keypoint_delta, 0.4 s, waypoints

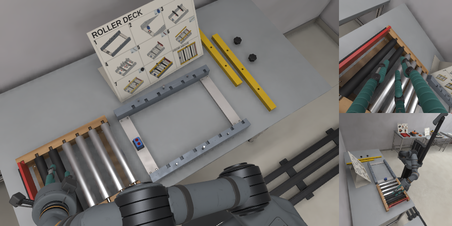R -311 824 132, -33 76 57, -38 -65 65, 41. Base. Camera 1783, 4 92 39, 100 -5 0

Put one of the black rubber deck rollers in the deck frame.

R501551498498499502498499501 B500500500
